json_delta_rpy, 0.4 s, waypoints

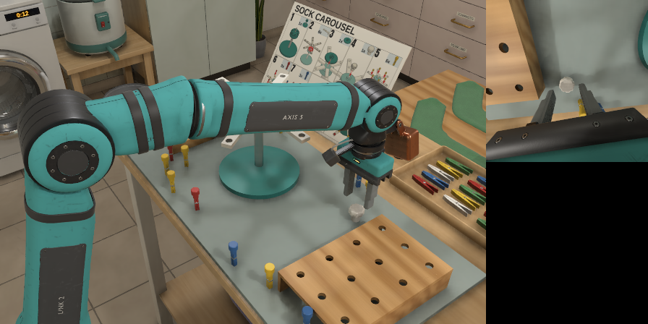R 740 105 81, 0 0 -100, -40 92 0, 46. Camera 297 -625 807, 20 77 -61, 96 -27 -3

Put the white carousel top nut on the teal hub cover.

{"arm": {"position": {"x": 0.1, "y": -0.6, "z": -34.4}, "rotation": {"roll": 0.0, "pitch": 0.0, "yaw": -0.1}}}
